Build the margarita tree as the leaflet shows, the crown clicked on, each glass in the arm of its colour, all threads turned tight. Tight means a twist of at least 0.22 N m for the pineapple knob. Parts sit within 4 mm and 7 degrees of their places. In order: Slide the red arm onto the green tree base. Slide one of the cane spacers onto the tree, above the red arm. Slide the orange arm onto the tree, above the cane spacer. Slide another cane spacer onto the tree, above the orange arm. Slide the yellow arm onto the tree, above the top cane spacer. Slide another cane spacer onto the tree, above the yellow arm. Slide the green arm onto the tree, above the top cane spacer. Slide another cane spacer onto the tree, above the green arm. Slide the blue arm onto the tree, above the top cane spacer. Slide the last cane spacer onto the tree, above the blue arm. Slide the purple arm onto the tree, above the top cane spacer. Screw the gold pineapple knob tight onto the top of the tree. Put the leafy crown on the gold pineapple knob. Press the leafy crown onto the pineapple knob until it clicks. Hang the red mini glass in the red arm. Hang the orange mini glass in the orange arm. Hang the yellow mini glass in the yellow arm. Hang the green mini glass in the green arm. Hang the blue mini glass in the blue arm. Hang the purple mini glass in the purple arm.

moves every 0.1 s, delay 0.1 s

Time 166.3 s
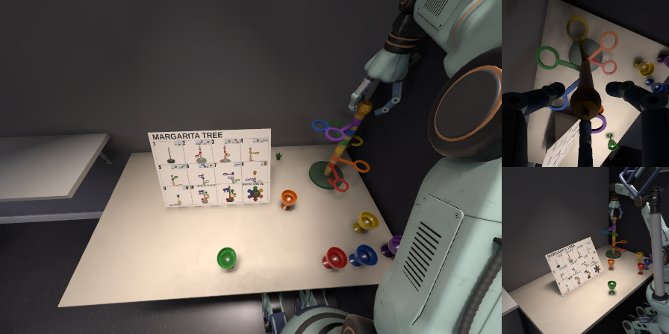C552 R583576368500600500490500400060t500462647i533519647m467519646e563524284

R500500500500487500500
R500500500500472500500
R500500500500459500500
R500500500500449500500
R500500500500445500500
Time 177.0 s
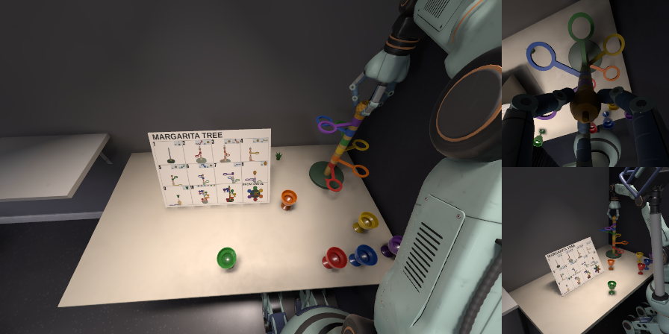C552 R583577368500600501567501426036t500474645i520514645m475512645e562524284

Rt500464501i517512502m481512502
Rt500482498i518509500m484511500
Rt500496498i512505499m493506500
Rt500504500i506501500m499502500
Ri501499500m502500500
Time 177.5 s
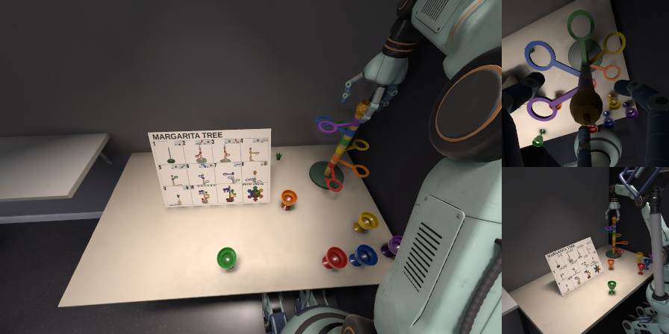C552 R583578368500600500567500426096t500437646i543527646m454525646e562523284

Ri500498500m502500500
Rt500501500
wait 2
R500503500500488500500
R500506500500475500500
R500509500500462500500
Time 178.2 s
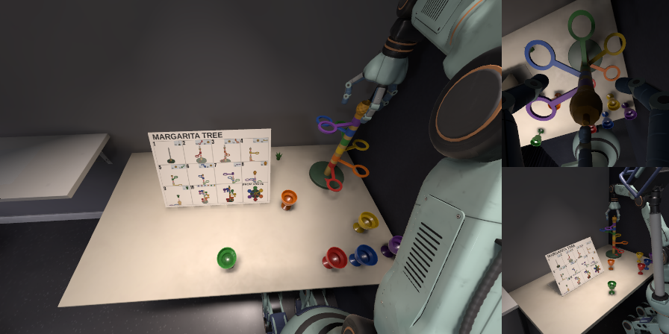C552 R583579368500600500575500434092t500440647i544525646m455526646e562523284

R500511500499455500500
R500511500500461500500
R501513500500473501500
R501516499500486500500
R500520500500495500500
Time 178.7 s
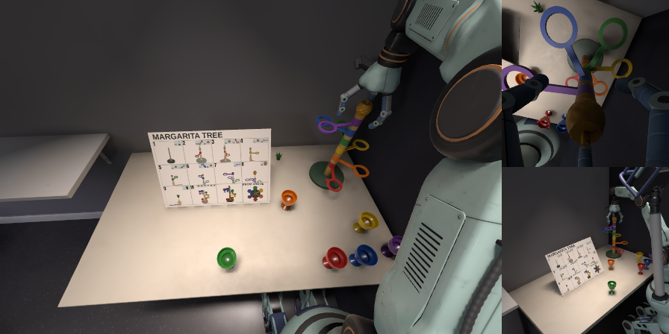C552 R584585368499600500600501491092t500440647i544525646m455526646e562523284

R499520500
R500518500
R500514500
R500510500500500500500
R500506500500498500500
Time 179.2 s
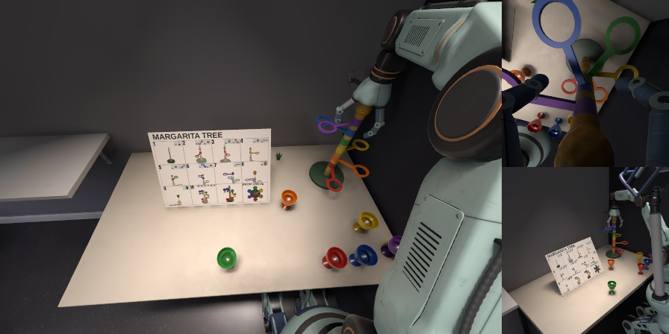C552 R583594368500600500600500493092t500440647i544525646m455526646e562523284

R500506500500497500500
R500506500500496500500
R500506500499494500500
R500506500499493500500
R500506500500493500500
